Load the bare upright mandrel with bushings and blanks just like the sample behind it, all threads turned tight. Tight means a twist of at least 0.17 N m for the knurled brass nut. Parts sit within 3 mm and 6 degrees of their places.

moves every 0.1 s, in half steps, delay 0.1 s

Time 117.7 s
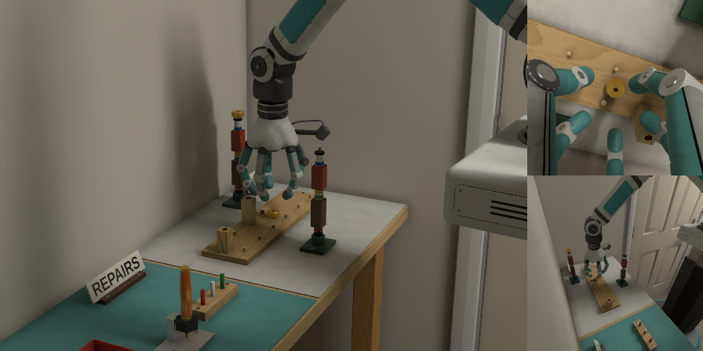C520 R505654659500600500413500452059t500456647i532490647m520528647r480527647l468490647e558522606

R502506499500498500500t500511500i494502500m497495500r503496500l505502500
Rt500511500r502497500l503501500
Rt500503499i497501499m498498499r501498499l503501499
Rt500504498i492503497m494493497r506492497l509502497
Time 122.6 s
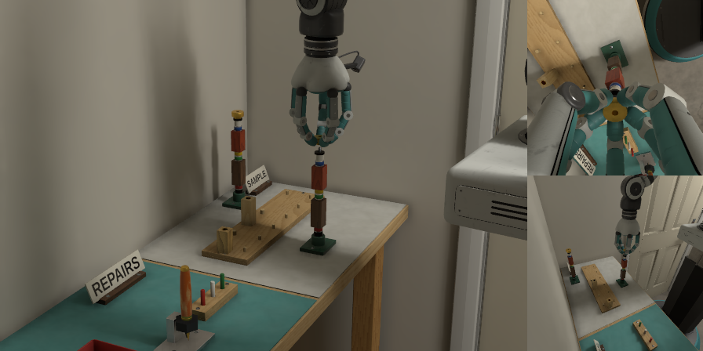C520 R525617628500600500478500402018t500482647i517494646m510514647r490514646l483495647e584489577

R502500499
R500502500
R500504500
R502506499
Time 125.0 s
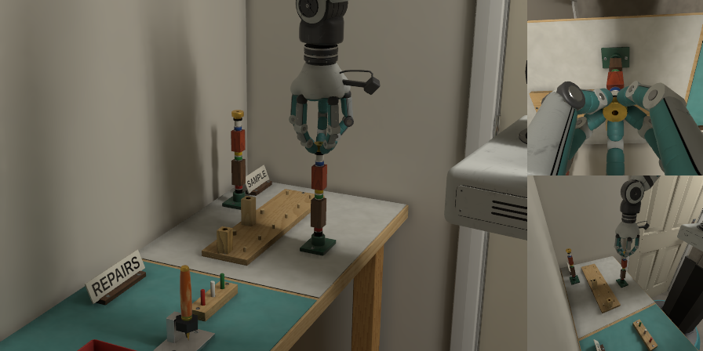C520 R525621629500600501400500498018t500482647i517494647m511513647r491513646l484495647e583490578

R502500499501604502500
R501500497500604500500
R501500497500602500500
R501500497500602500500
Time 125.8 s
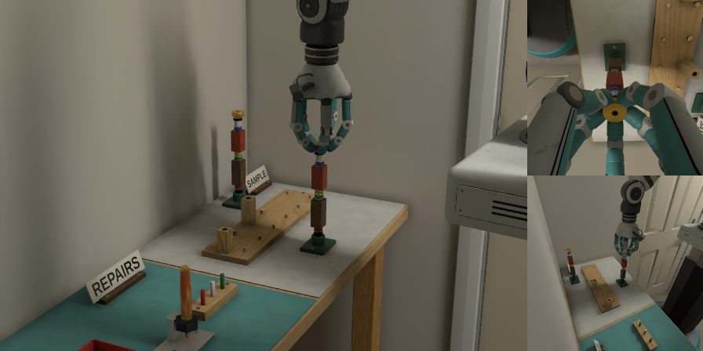C520 R526621629500600501496499600018t500482646i517494646m510514647r490514646l483495647e583490578

R499500498498602501500
R499500498501602502500i483508489r508486491l520502489
R499500498501602502500
R500500500500602500500
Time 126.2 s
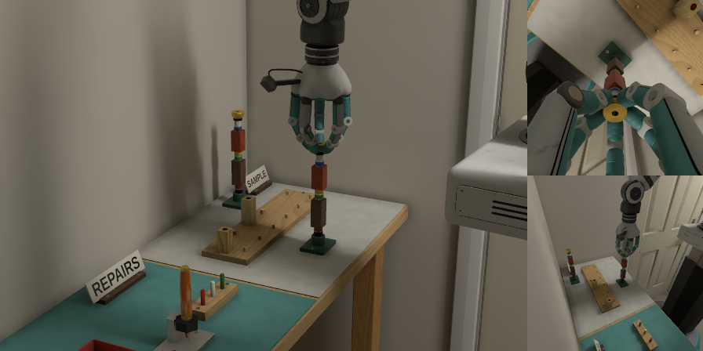C520 R526621628500600500567500574018t500482646i517494646m510514647r490514646l483495647e583490579

R500500500500602500500
R500500500501602502500
R500500500501602502500
R500500500500602500500
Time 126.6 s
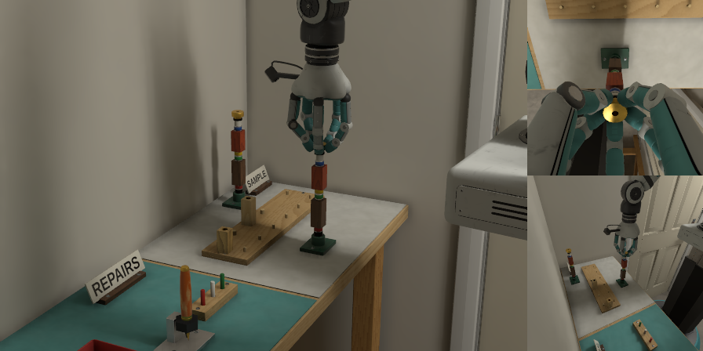C520 R526621628500600500600500506018t500482646i517494646m510514647r490514646l483495647e583490578

R498500501500600500500
R500500500500568500500
R500500500501526502500
hold
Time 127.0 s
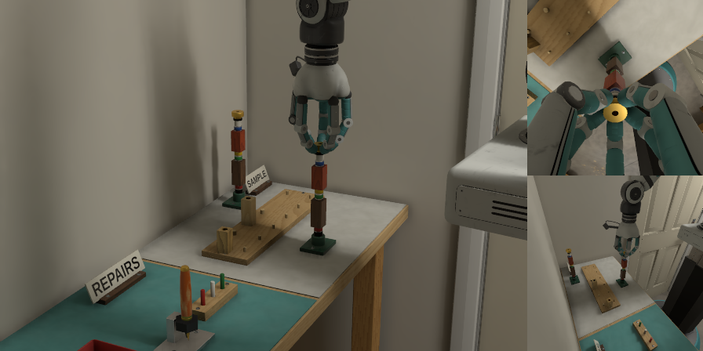C520 R526621628500600500586500449018t500482646i517495646m510514647r490514646l484495647e582490579

R500500500500500500500
hold
Rt500512494i485506492m492484491r508488493l517503491
Rt500505498i493503497m497493497r503495497l507501497
R500498500501496502500t500499500i501500500m500500499r499500500l500499500
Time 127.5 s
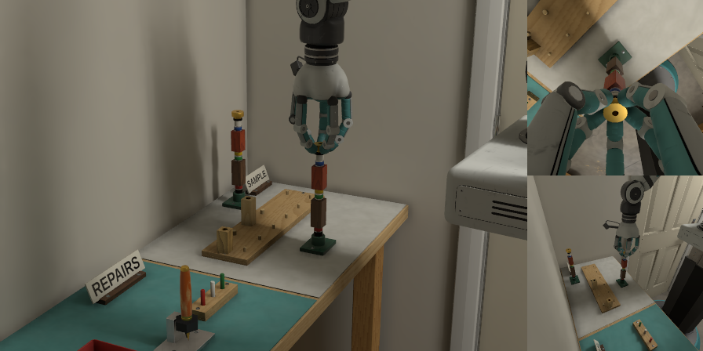C520 R526621628500600500585500448019t500482646i517494647m510514647r490514646l484495647e582490579

R500498500501486502500m500500499l499499500
R500500500500470500500m500500499r499500500
R500500500500440500500t500499500i500500499r500500499l499499500
R501498502500412500500t500498500i501499500m502500500r499502500l498499500
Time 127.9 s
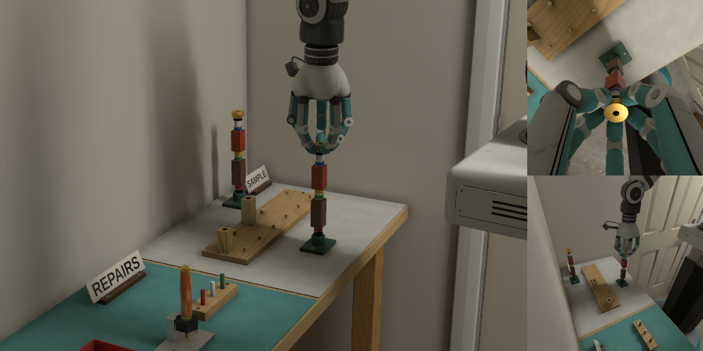C520 R525621628500600500593500463023t500481647i519495647m511517647r488515647l482494647e583490578

R503498501500400500500t500495500i504498500m504503500r498505500l495499500
R503498501500398500500t500496500i504498500m504503499
R502498499500396500500i503499500
R504498499500396500500m500501500
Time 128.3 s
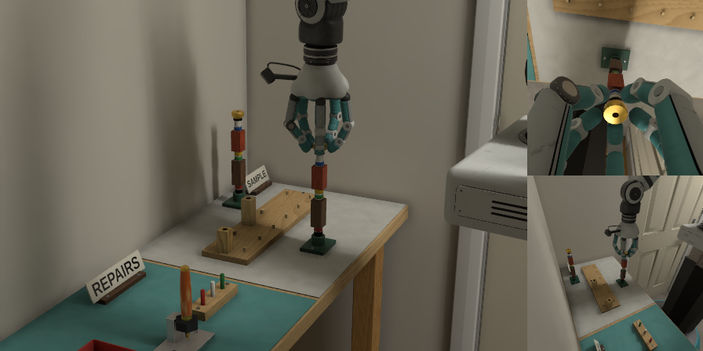C520 R525621628500600500593500537031t500476647i522493647m514519647r486519647l478493647e582490579

R504498499500396500500
R503498501500396500500
R503500501500398500500
R502500499500398500500
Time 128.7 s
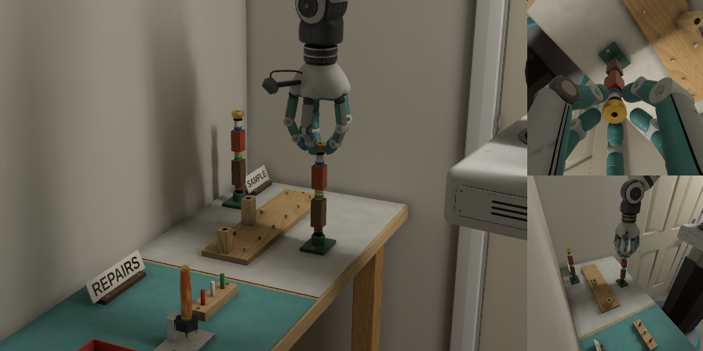C520 R525621628500600501539499592032t500476647i523493647m514520647r486520647l477493647e583490578

R504498499500396500500
R504498499500396500500
R503498501500396500500
R503498501500396500500
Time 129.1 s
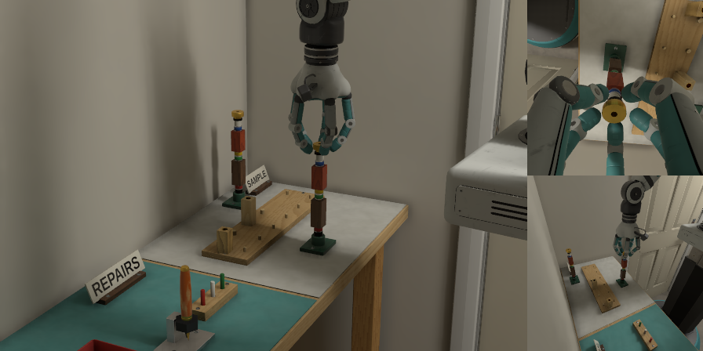C520 R525621628500600501462499593032t500476647i523493647m514520647r486520647l477493647e583490578

R502498499500398500500
R502498499500398500500
R502500499500396500500
R503500501500396500500
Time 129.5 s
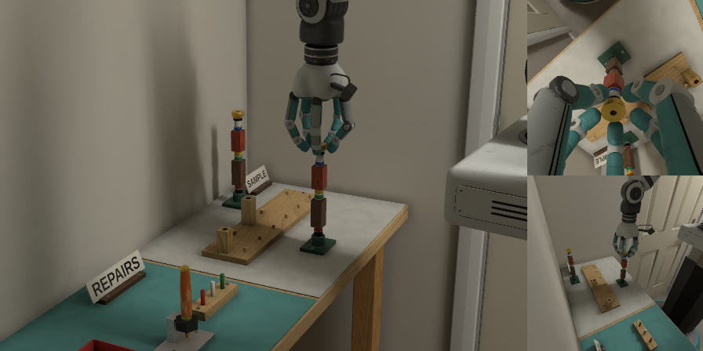C520 R525621628499600500408499539032t500476647i523493647m514520647r486520647l477493647e583490578

R503498501500396500500
R504498499502398499500
R504498499502398499500
R502498499500396500500
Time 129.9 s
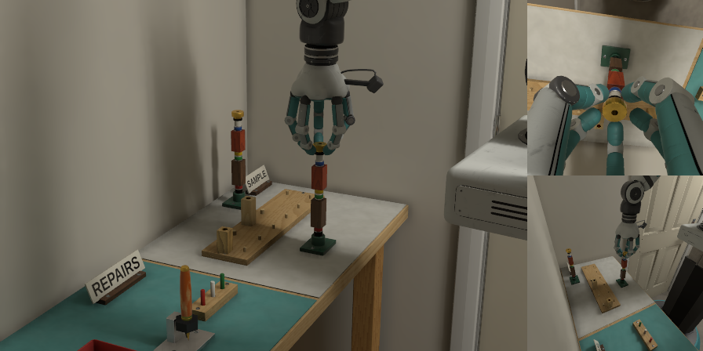C520 R525621628500600501407500462032t500476647i523493647m514520647r486520647l477493647e583490578

R503498501500396500500
R503498501500396500500
R502498499500396500500
R502500499500398500500
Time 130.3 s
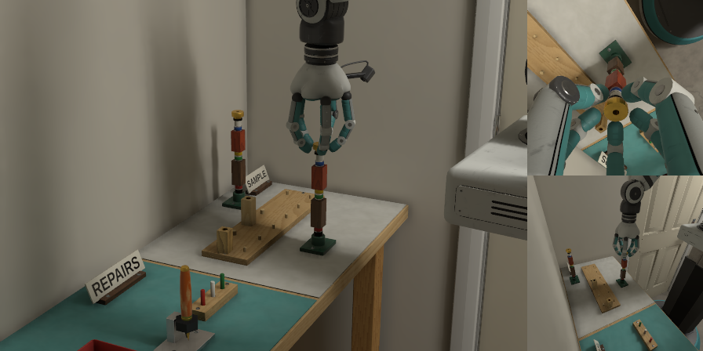C520 R525621628500600500462500408032t500476647i523493647m514520647r486520647l477493647e583490578

R502500499502398499500
R502498499502396499500t500504500i496501500m498496500r502497500l504501500
R504498499500396500500t500505500i495501500m497495500r503496500l506502500
R504498501500416500500t500505500i495501500m497495500r503496500
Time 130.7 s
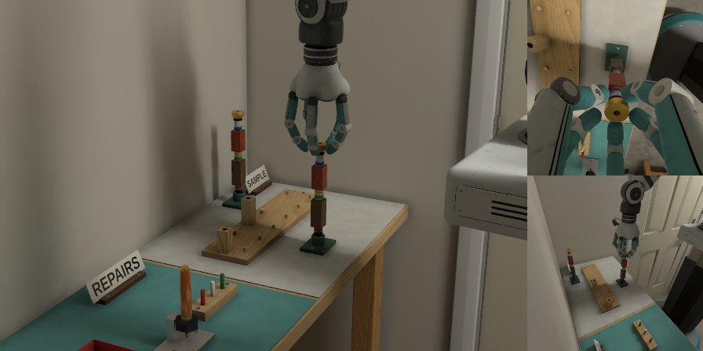C520 R525621628500600500547500412027t500479647i521493647m513517647r487518647l480494647e583490578

R503498501500458500500t500505500i495502500m496495500r503495500l506502500
R502498499500496500500t500505500i494502500m499499500r503495500l506502500
R502498499500522500500t500501499i498501499m498497498r501498499l503501499
R502500499500546500500t500506497i491502495m494491494r505493495l509503495
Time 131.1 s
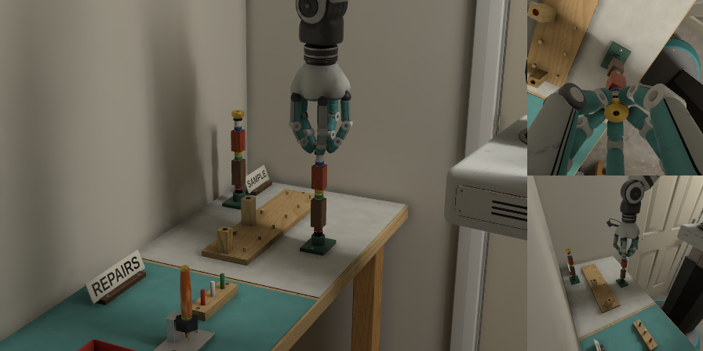C520 R525621628500600501560500420022t500482648i518494648m512517648r489515648l483495648e583490578

R502500499501576502500t500510493i485505490m489485490r508488491l515504490
R502498499501596502500t500510495i486505492m490487492r507489493l514503492
R502498499500602500500t500510494i485506491m489486491r507489493l515503491
R502498499498604501500t500512493i483507489m488484489r509487491l517504489
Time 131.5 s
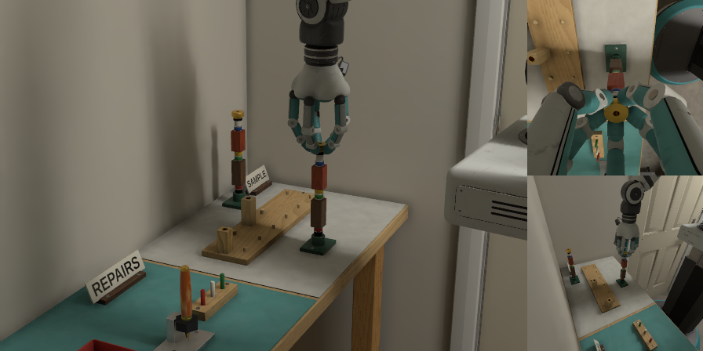C520 R525621628500600501504501400019t500482646i518494647m511515647r490514646l484495647e583490578

R502496499501604502500t500513493i482507489m487484489r509486491l518505489
R502496499500604500500
R502496499500604500500
R502496499501604502500m488484489r510487491l518504489
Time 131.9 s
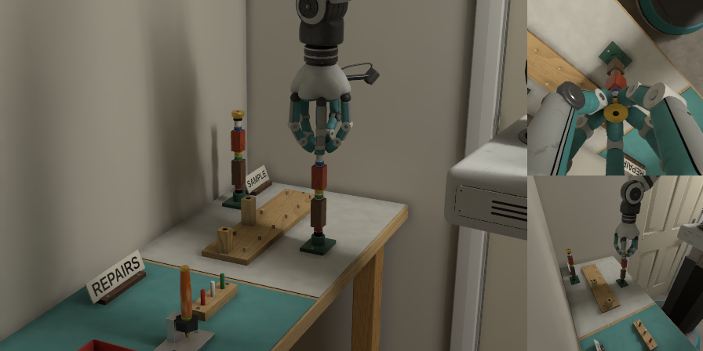C520 R525621629500600500432500427019t500482646i517494647m511515647r490513646l484495647e582490579

R501496497501604502500
R501496497498604501500
R501496497498604501500
R499496498500604500500
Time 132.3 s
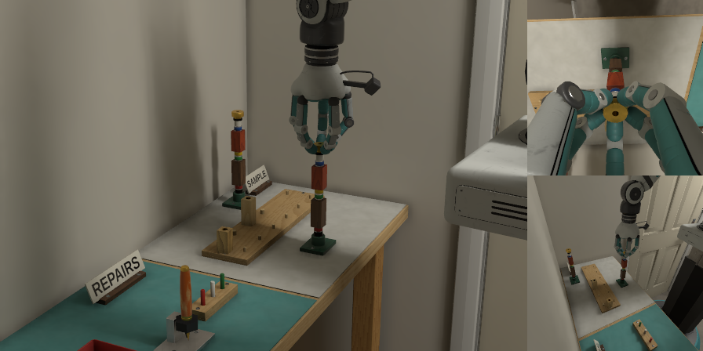C520 R526621629500600500400500497019t500482646i517494646m510515647r490513646l484495647e583490579

R499496498500604500500
R499496498501604502500
R499496498501604502500
R499496498501602502500
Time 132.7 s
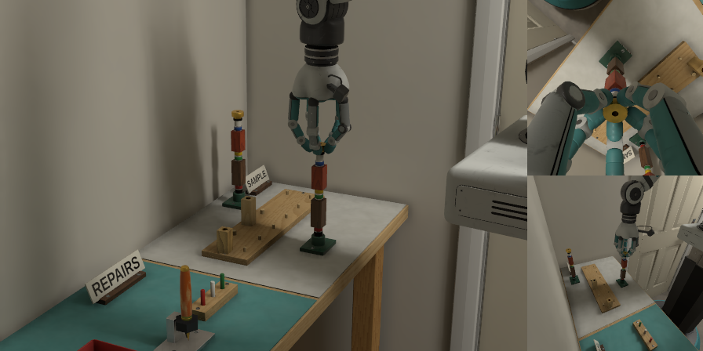C520 R526621628500600500427500569019t500482646i517494646m510514647r490513646l484495647e582490579

R500496500500602500500
R500496500500604500500
R499496498501604502500m489484489l520504488
R500496500501604502500
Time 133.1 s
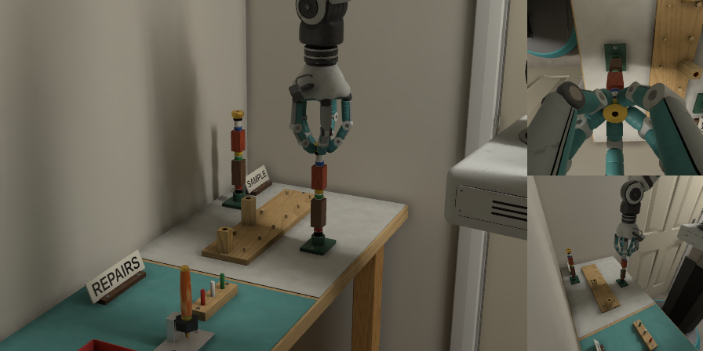C520 R526621628501600500497500600019t500482646i516494646m510515647r489514646l484495647e582490579

R500496500501604502500
R500496500501604502500
R500496500501604502500
R500496500501604502500
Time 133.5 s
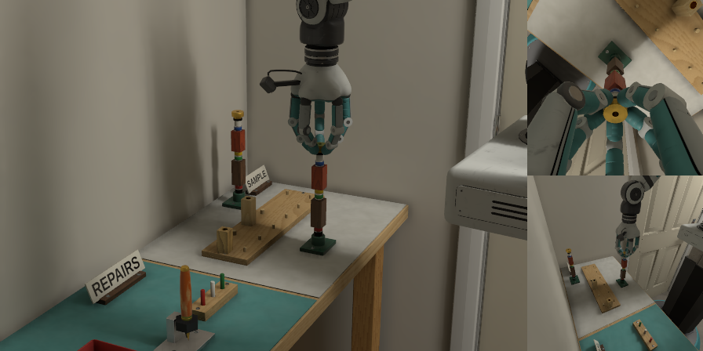C520 R526621628500600500569500573019t500482646i517494646m510515647r489514646l484495647e582490579

R500496500501604502500
R500496500501604502500
R500496500500604500500
R500496500500604500500
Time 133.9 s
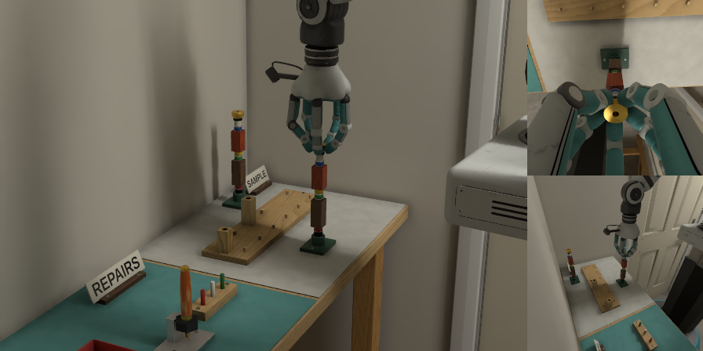C520 R526621628500600500600500502019t500483646i517495646m511515647r489514646l484495647e583490578

R500496500501596502500
R500496500501560502500
hold
hold
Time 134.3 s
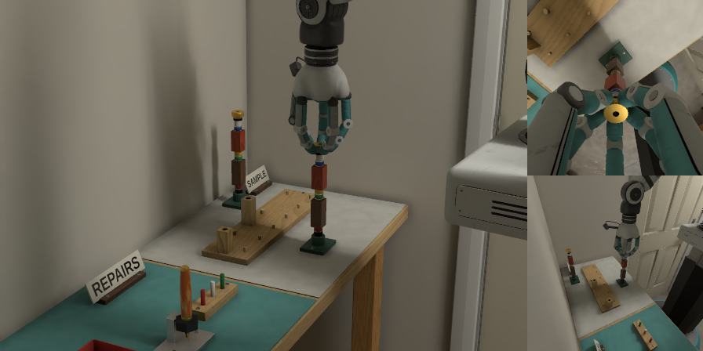C520 R526621628500600500586500448019t500483646i517495646m511515647r489514646l484495647e582490579

Rr512487490
Rt500510495i487504493m491488492r509490493l514504492
Rt500503499i495502498m497496498r503497498l505501498
R503496501500496500500t500499500i500500499m501500500r499500500l499500500
R503498501500482500500i500500499r499500500
R502498499500464500500t500499499i500500499m500500499r500500499
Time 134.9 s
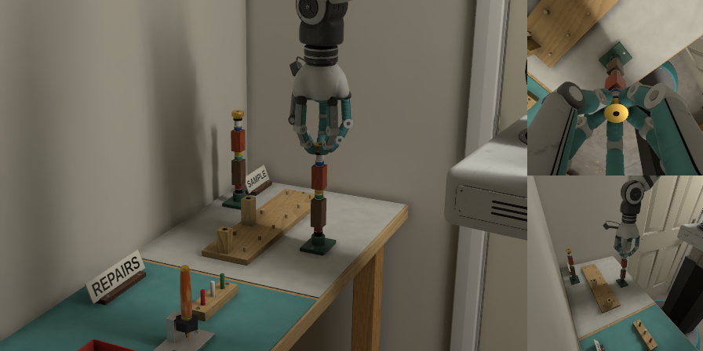C520 R525621628500600500586500449021t500482647i518495647m511516648r489515647l483494647e582490579

R502498499500436500500i500499500r500501500l500500499
R503498501500410500500t500497500i502498500m502502500r499503500l497499500
R503498501500400500500t500496501i504498500m503504500r498505500l493498500
R502498499500398500500m503503499
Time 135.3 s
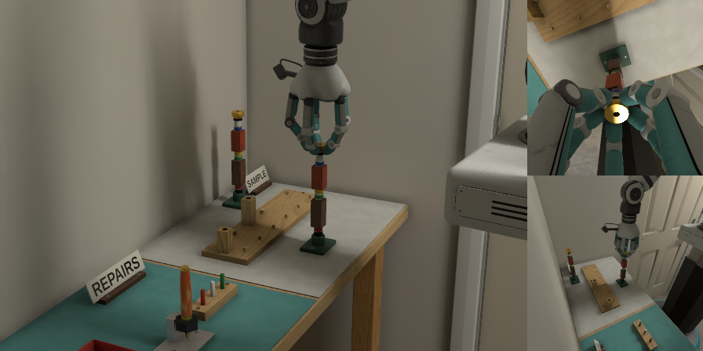C520 R525621628500600500600500493025t500480646i519494647m512518647r487516647l482494647e582490579

R504498499500396500500t500498500i502499500m501501499r499502500l497499500
R504498499500396500500l499500500
R503498501500396500500t500499500
R503500501500396500500
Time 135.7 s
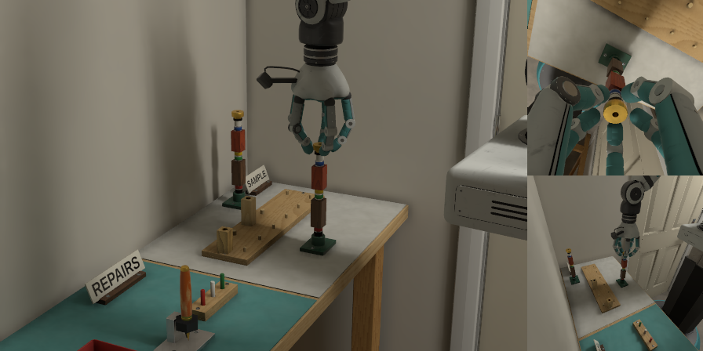C520 R525621628500600501569499573032t500477646i523493647m514520646r486519647l477492647e582490578

R502500499500396500500
R504498499500398500500
R504498499500398500500
R503498501499396498500
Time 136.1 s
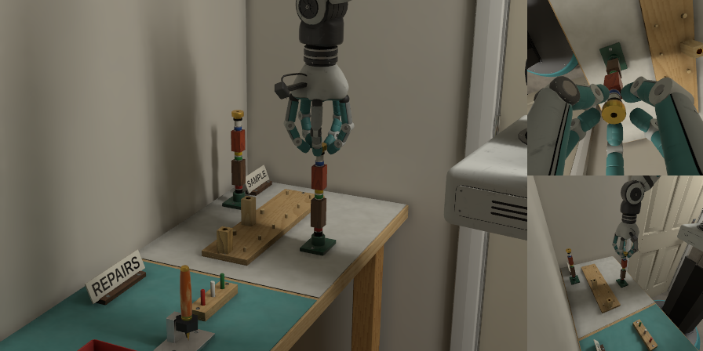C520 R525621628500600501507499600032t500476647i523492647m514520646r486519647l477492647e583490578

R503498501499396498500
R502498499500396500500
R502498499500396500500
R502498499500398500500
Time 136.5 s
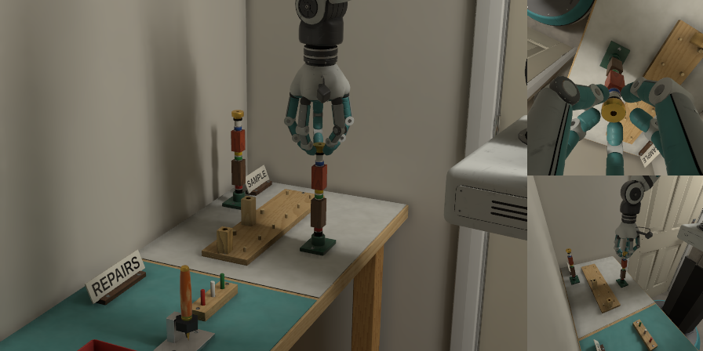C520 R525621628500600501434500575032t500476647i523492647m514520646r486519647l477492647e583490578

R502500499500398500500
R504498501500396500500
R504498501500396500500
R502498499500396500500
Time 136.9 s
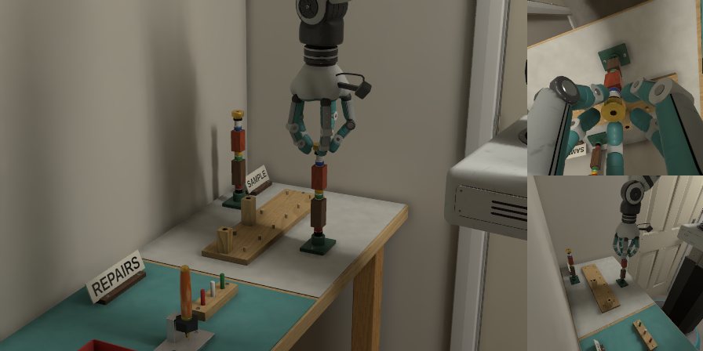C520 R525621628500600500400500496032t500476647i523492647m514520646r486519647l477492647e583490579

R502500499500396500500
R502498499500398500500
R503498501500398500500
R503498501502396499500
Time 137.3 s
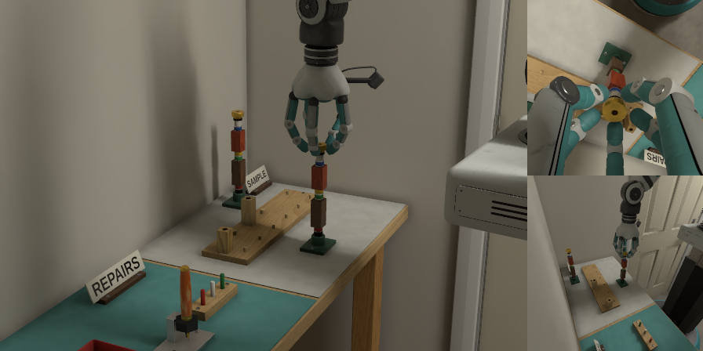C520 R525621628500600500425500434032t500476647i523492647m514520646r486519647l477492647e582490579

R502498499502396499500
R502498499500396500500
R504498499500396500500t500501500r501499500l501500500
R504498501500398500500t500504500i496501500m498497500r503496500l504501500
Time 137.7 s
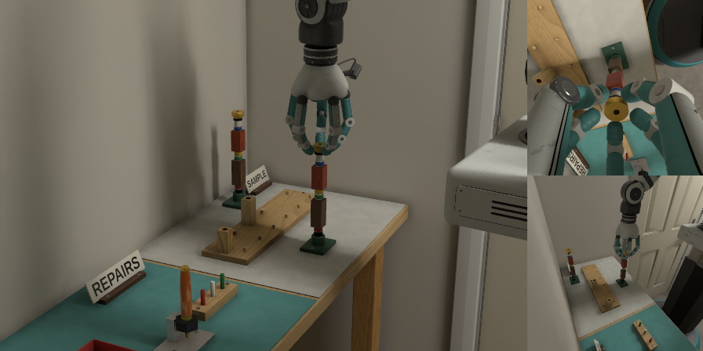C520 R525621628500600500495500400032t500476647i523492647m514520646r486519647l477492647e582490579

R502498499500398500500t500505500i495502500m497496500l505502500
R502500499500424500500t500505500m497496500r503496500l505502500
R502500499500466500500t500505500i495502500m497496500r503495500l505502500
R503498501500502500500t500505500i499500500m500499500r503496500l506502500
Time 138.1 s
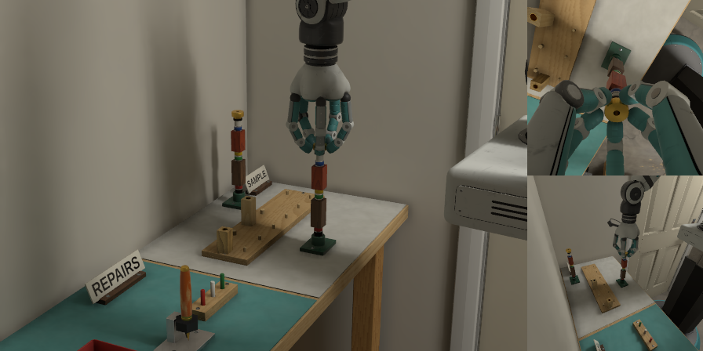C520 R525621628500600500560500420023t500481647i520494647m512517647r488516647l481494647e582490579

R503498501500524500500t500500499r501499499l506502499
R502500499501552502500t500504498i494501498m497495498r504495497l505501498
R504500499501582502500t500509495i487504493m491489493r507489493l510502493
R504498501500598500500t500512494i483506491m489487491r509486491l513503491
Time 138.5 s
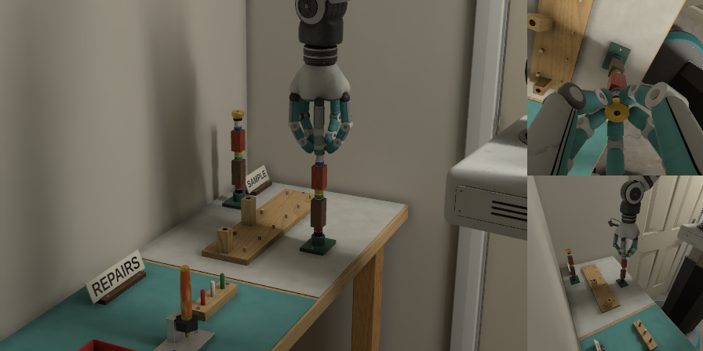C520 R525621628500600501538501408021t500482647i519494648m513516647r490515647l484496647e583490578

R502498499498604501500t500513494i482507490m488486491r510486491l515504491
R502498499500604500500t500514492i481507488m488485489r512485489l518505489
R502498499500604500500
R502498499501604502500l517505490
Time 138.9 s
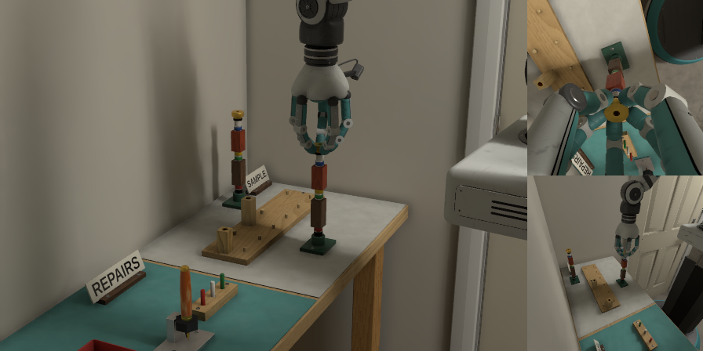C520 R525621629500600500471500404019t500483647i518495647m511515647r489513647l485495646e582490579

R501496497501604502500i481506489
R501496497500604500500
R501498497498604501500
R501498497499604503500
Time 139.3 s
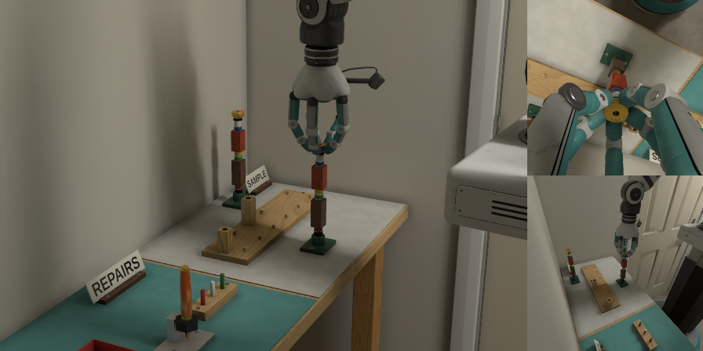C520 R526621629500600501412501453018t500483647i518495647m511515646r489513647l485495646e582490579

R501496497501604502500
R499496498500604500500i481505489m489485490r513487489
R499498498500602500500
R499498498501602502500
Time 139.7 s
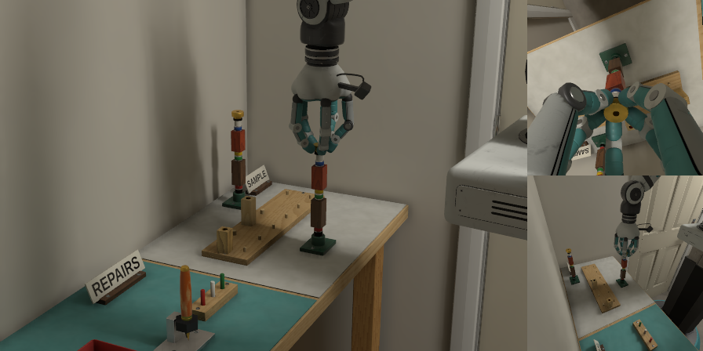C520 R526621629500600500405500530018t500483647i518495647m510515646r489513647l485495646e582490579

R499496498501604502500
R497496499499604503500
R497498499499604503500
R497496499501604502500
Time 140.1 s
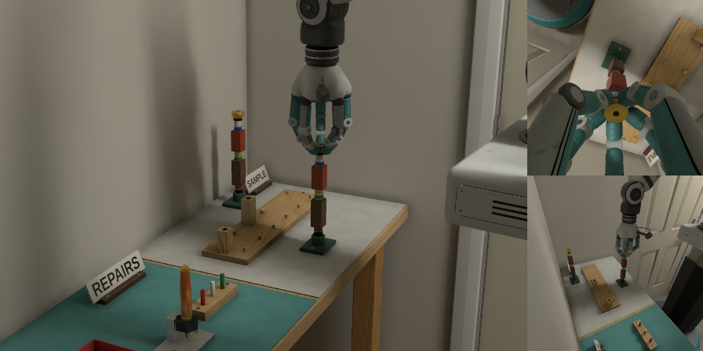C520 R526621628500600500453500588019t500483647i517495647m511515646r489513647l484495646e582490579

R497496499500604500500
R498498501500604500500
R498496501501604502500
R498496501501604502500
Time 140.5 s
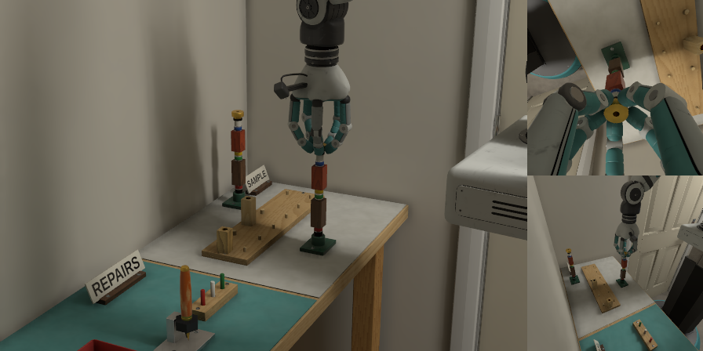C520 R526621628501600500530500595019t500483646i517495647m511515646r490513647l484495646e582490579

R498496501501604502500
R499496503501604502500
R499498503501604502500i482506489m487485489l518503489
R501498502500604500500
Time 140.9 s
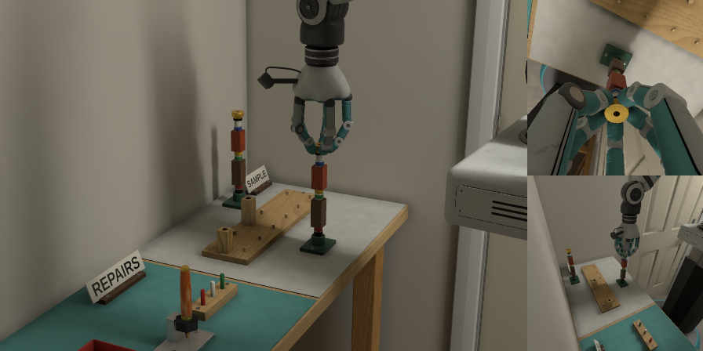C520 R526621628500600500589500546019t500483646i517494647m512515647r490514647l485496646e582490579

R501496502500604500500
R501496502500604500500
R501496502501592502500
R503496501501552502500
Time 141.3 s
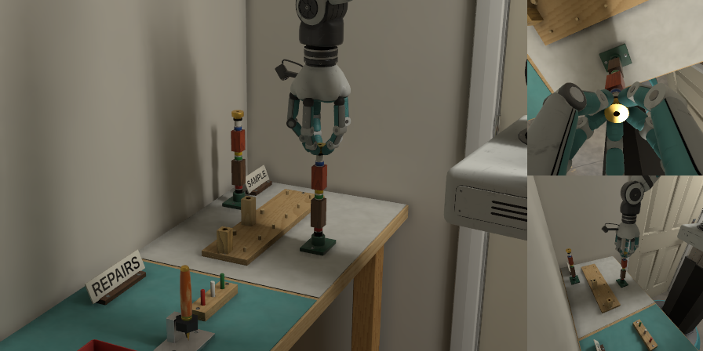C520 R525621628500600500595500470019t500483646i518495647m511515647r490514647l485495646e582490579

hold
R503496501500502500500
hold
hold
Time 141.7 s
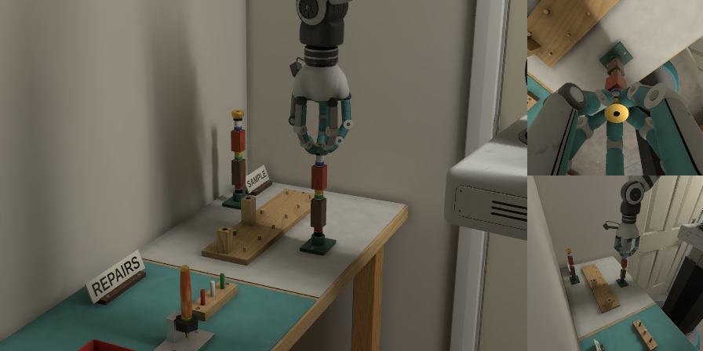C520 R525621628500600500586500449019t500483646i518495647m511515647r490514647l485495646e582490579

Rt500509496i487504494m491490494r509491494l512502494
R503498501500496500500t500502499i497501499m498498499r502498499l503501499
R503498501500484500500t500499500i501500500m501500500r500501500l499500500
R503498501500466500500
R503498501500436500500t500499499i500499499m501500499r500500499l500500499
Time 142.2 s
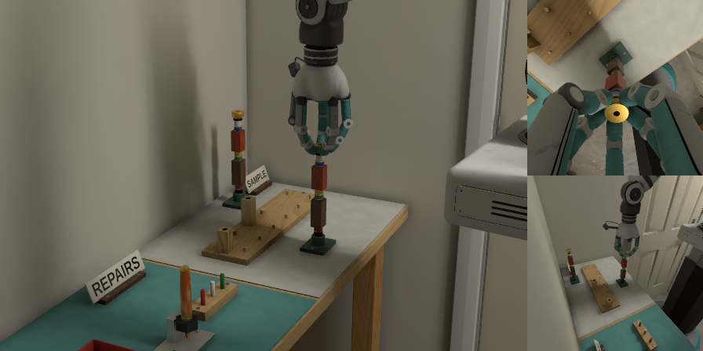C520 R525621628500600500588500453021t500482647i519495647m511517647r488515647l484495647e582490579

R502498499500410500500i501499499m501500499r500501499l500500499
R504498499500400500500t500496500i503498500m502502499r500503499l497499499
R504498501500396500500t500495500i504498500m503504499r499505499l494499499
R503498501500396500500m502503500l494499500
